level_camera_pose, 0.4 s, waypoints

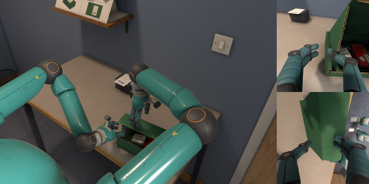R 29 665 698, 6 99 11, -50 12 -85, 60, tips 0 -39 145, 12 37 147, -12 38 146. L -71 788 759, 46 45 76, 86 -2 -51, 22, tips 0 20 146, 12 -19 146, -12 -19 147. Base. Camera 871, 1 61 79, 100 -2 0
R507666425506599511450512415060t500500500i500500500m500500500 L482697440546545576586498449022t500500500i500500500m500500500 B500500500

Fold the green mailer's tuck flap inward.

R509676428505599510450511414062i500503500m500502500 L482699439545547576586500449025t500503501 B501500500
